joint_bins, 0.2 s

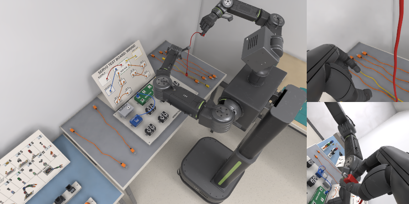R joints 88 76 -73 104 148 -66 -72, 455 -225 1220, 19 47 -86, -6 88 47, 2, tips 16 29 104, 16 48 106, 5 38 53, -8 35 47, -18 35 43. L joints 84 8 -94 77 72 -42 57, 554 -161 1027, -20 -38 -91, -88 47 0, 22, tips 13 -16 104, 13 -63 105, 5 -37 62, -8 -34 56, -18 -33 50. Torso joints 789. Base. Camera -21 725 2067, 37 -40 -84, -75 -66 -2

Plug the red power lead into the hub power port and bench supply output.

148 124 128 119 140 122 138 0 128 128 128 128 128 128 128 128 128 128 128 128 128 128 128 128 128 128 128 128 128 128 69 128 128 128 128 128 128 128 128 128 128 128 128 128 128 128 128 128 128 128
